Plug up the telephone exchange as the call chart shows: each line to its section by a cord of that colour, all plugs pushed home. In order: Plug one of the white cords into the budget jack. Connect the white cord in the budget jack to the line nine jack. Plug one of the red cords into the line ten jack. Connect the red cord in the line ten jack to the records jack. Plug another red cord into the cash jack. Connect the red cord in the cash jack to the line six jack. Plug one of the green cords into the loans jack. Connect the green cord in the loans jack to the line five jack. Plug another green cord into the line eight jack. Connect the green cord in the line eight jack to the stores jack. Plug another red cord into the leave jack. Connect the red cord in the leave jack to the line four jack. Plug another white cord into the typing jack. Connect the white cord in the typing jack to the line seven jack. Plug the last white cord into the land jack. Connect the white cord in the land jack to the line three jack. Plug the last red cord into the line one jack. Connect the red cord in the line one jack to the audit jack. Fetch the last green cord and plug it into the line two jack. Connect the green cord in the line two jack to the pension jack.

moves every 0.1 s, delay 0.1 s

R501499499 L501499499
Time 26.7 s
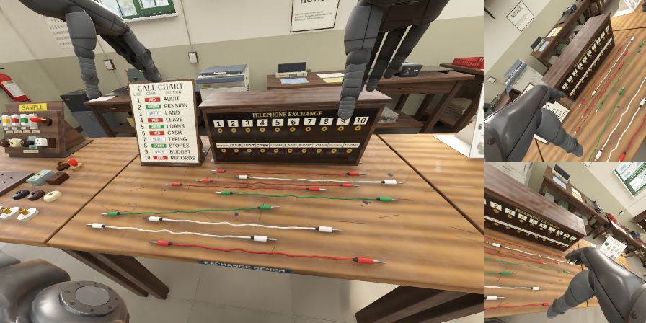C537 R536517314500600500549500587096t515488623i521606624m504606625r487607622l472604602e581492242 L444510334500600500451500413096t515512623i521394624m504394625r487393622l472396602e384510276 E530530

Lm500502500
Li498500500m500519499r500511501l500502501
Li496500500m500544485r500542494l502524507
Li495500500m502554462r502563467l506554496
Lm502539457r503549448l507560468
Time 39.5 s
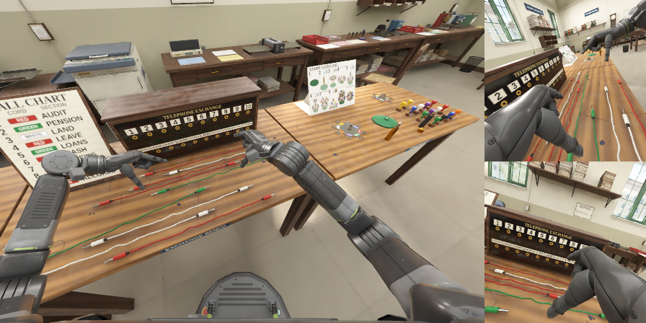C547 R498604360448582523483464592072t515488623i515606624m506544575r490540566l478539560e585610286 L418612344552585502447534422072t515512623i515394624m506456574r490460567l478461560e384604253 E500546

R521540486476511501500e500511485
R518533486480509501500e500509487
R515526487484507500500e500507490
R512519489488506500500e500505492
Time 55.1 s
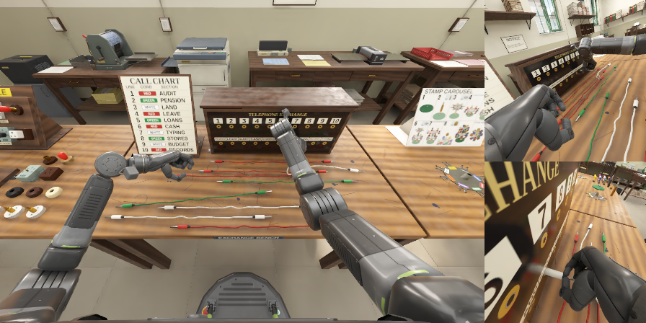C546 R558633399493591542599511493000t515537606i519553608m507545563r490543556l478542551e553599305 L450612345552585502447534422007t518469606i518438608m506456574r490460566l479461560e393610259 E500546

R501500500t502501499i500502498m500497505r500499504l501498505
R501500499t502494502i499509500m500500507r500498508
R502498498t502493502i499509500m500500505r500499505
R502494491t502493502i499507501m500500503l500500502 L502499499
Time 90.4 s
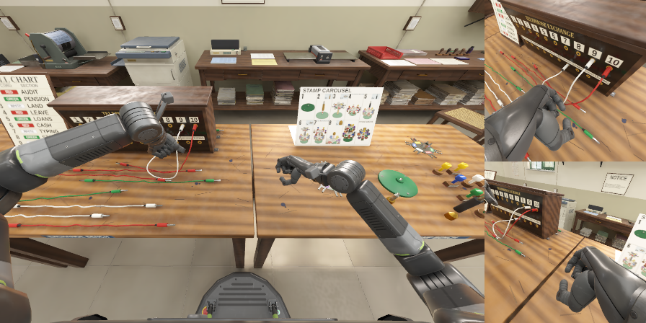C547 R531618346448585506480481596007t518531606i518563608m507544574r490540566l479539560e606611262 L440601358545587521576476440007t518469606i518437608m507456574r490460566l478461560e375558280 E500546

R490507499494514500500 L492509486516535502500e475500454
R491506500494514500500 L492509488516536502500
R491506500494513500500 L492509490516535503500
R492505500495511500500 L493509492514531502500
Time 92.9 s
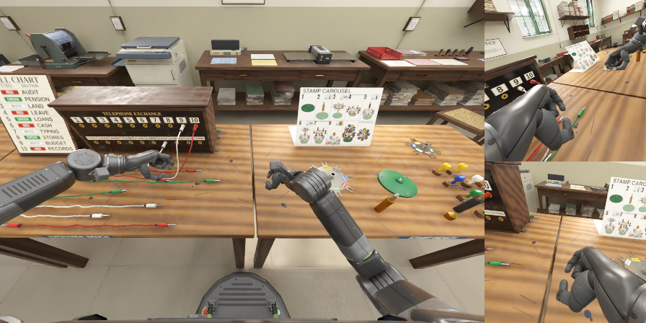C547 R522625346451586511523500597007t518531606i518563608m507544574r490540566l479539560e587622264 L432613345553585502447535423007t518469606i518437608m507456574r490460566l478461560e366564257 E500546

L501499500
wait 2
B500503500
B500508500
B500515500
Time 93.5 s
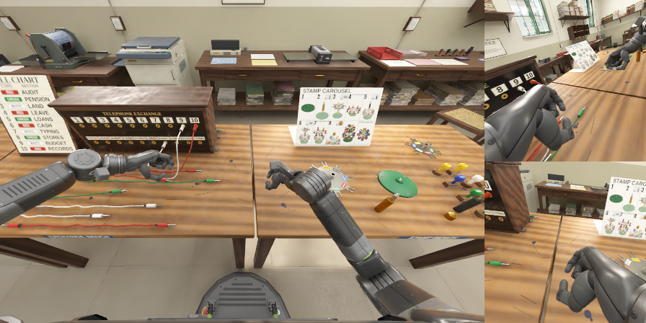C547 R522625346450586511523500597007t518531606i518563608m507544574r490540566l479539560e586622264 L431613345553585502447535423007t518469606i518437608m507456574r490460566l478461560e365564257 E500546

B500520500
R498499500 B500526500
B500531500
B500537500
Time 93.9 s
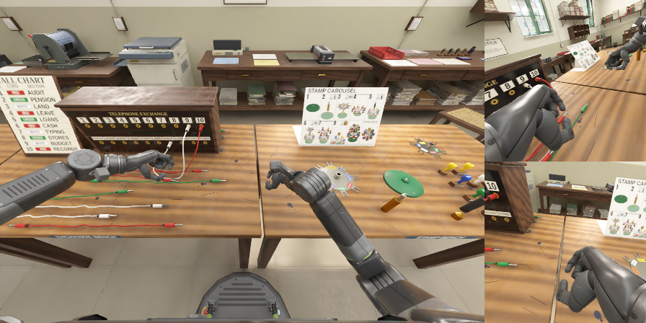C547 R522625346450586511523500597007t518531606i518563608m507544574r490540566l479539560e584622264 L431613345553585502447535423007t518469606i518437608m507456574r490460566l478461560e364564257 E500546

B500542500
B500546500
B501549499
B501554499
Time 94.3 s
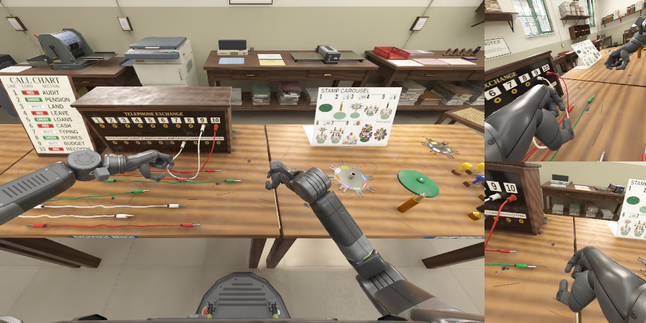C547 R522625346450586511523500597007t518531606i518563608m507544574r490540566l479539560e584622265 L432613345553585502447535423007t518469606i518437608m507456574r490460566l478461560e363564257 E500546

B500556500
B500559500
B500562500
B500564500
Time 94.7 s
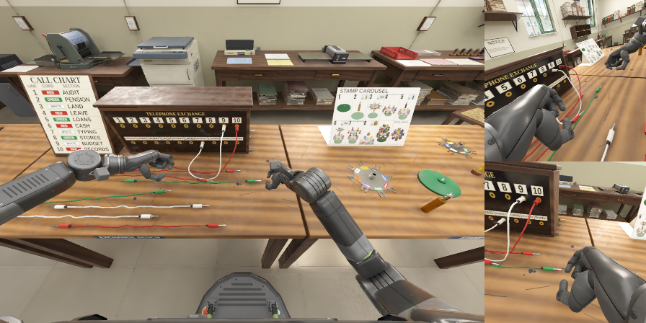C547 R522625346451586511523500597007t518531606i518563608m507544574r490540566l479539560e583622264 L432613345553585502447535423007t518469606i518437608m507456574r490460566l478461560e362564256 E500546

B500565500
B500565499
B501567499
B501566500
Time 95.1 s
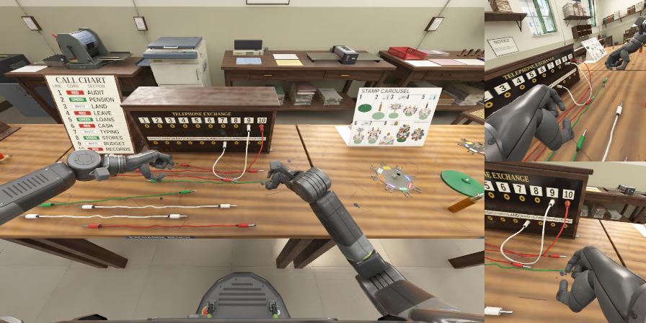C547 R522625346451586511523500597007t518531606i518563608m507544574r490540566l479539560e583622265 L432613345553585502447535423007t518469606i518437608m507456574r490460566l478461560e362564257 E500546

B500564500
B500562500
B500560500
B500559500
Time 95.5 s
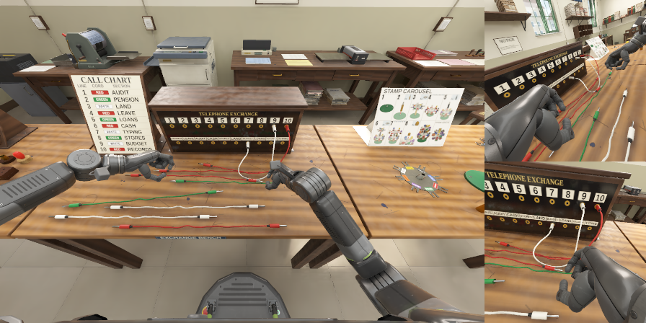C547 R522624346451586511523500597007t518531606i518563608m507544574r490540566l479539560e584622264 L432613345553585502447535423007t518469606i518437608m507456574r490460566l478461560e363564257 E500546

B500555499
B501552500
B500548500
B500543500
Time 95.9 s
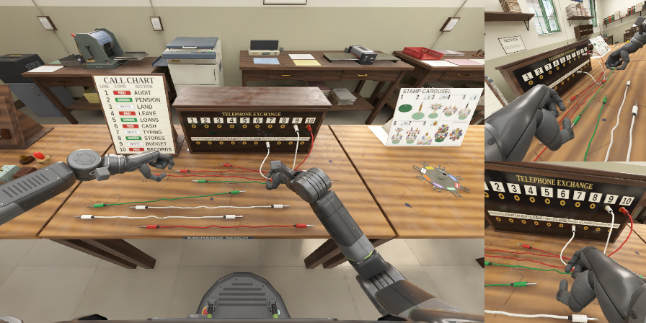C547 R522624346451586511523500597007t518531606i518563608m507544574r490540566l479539560e585622264 L432613345553585502447535423007t518469606i518437608m507456574r490460566l478461560e364564257 E500546

B500539499
B500534500
B500529500
B500524500
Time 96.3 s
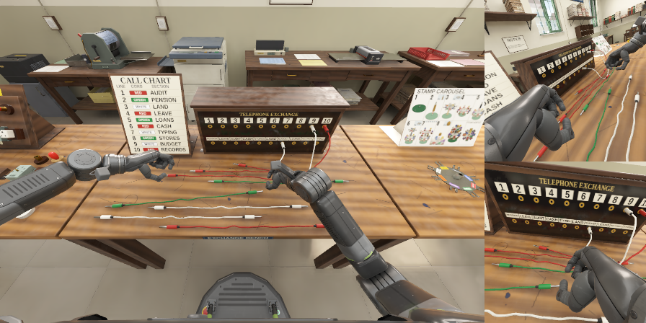C547 R523624346451586511523500597007t518531606i518563608m507544574r490540566l479539560e586622264 L432613345553585502447535423007t518469606i518437608m507456574r490460566l478461560e365564257 E500546

B500518500
B500511500
B500505500
hold
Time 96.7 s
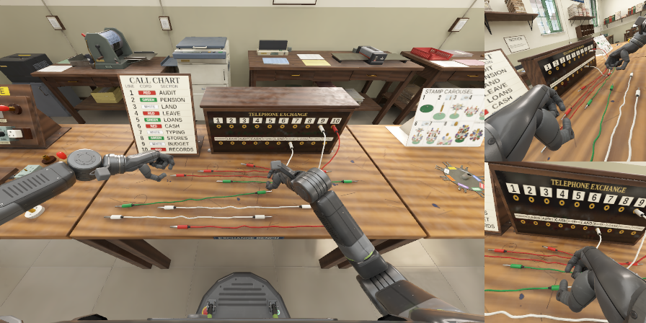C547 R523624346451586511523500597007t518531606i518563608m507544574r490540566l479539560e588622264 L432613345553585502447535423007t518469606i518437608m507456574r490460566l478461560e367564257 E500546

hold
hold
hold
hold
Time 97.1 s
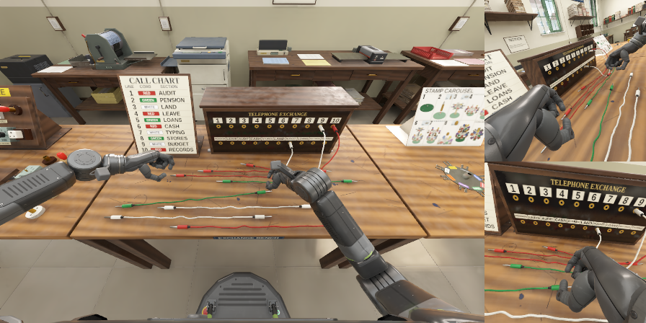C547 R522625346451586511523500597007t518531606i518563608m507544574r490540566l479539560e587622265 L432613345553585502447535423007t518469606i518437608m507456574r490460566l478461560e366564257 E500546

hold
hold
R501500501
R501504509
